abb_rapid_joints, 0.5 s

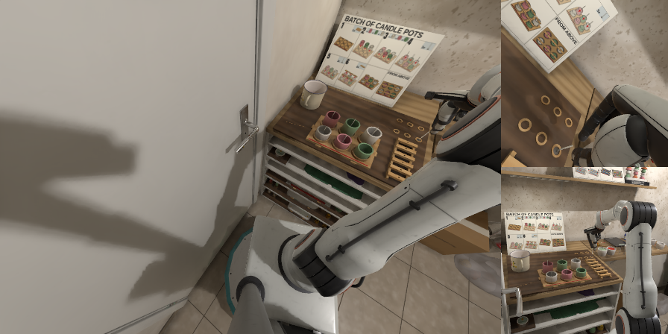R joints 38 20 89 -10 31 -27, 626 -448 94, -2 -27 -96, 92 -38 9, 3, tips 21 49 177, 22 85 179, 9 62 105, -14 57 94, -30 55 85. Torso joints 377. Camera 8 169 578, 50 11 -86, 21 -98 0
MoveAbsJ [38.2,20.2,88.7,-10.0,31.2,-26.6], vmax, fine, tool0;
g_MoveTo 3.3;
Set_thumb [20.8,48.6,176.9];
Set_index [22.1,84.6,178.7];
Set_middle [9.2,61.8,105.1];
Set_ring [-13.9,57.1,93.7];
Set_little [-30.3,55.3,84.7];
Set_torso [377.4];

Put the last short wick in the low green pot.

MoveAbsJ [38.1,21.1,90.0,-9.8,28.7,-25.4], vmax, fine, tool0;
g_MoveTo 3.4;
Set_thumb [20.8,48.7,176.9];
Set_index [22.5,85.1,178.8];
Set_middle [9.2,61.7,105.1];
Set_ring [-14.0,57.2,93.2];
Set_little [-30.0,55.3,84.7];
